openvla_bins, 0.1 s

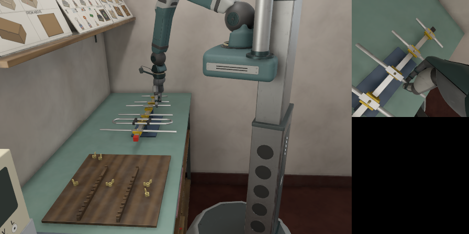R -98 -66 1511, -3 97 -24, 9 24 97, 0, tips 15 37 124, 17 57 126, 7 45 63. Base. Camera 623, -3 -92 -39

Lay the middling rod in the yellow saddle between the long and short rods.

128 130 129 128 128 128 0 128 128 128 128 128 128 128 128 128 128 128 128
